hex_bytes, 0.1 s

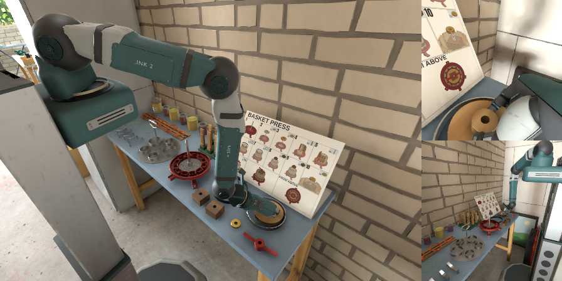R 171 685 546, 32 84 44, 81 0 -58, 19, tips 16 22 124, 16 70 126, 7 44 68. Base. Camera 1535, -4 55 84, 100 7 0

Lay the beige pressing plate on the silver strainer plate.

8258027C1800800800F3B8008008008008008008008007F4800800800
